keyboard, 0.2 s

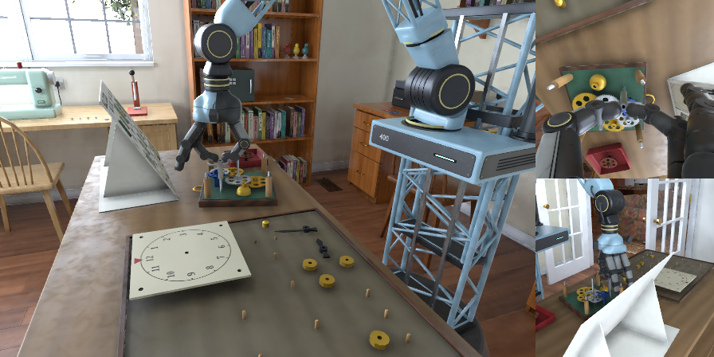R -117 287 821, -1 100 3, -100 -1 2, 6, tips 0 -17 158, 30 95 176, 0 12 160, -30 96 176. Base. Camera 396, 1 38 93, 100 -2 0

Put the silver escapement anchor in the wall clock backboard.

> a1 f13 x6
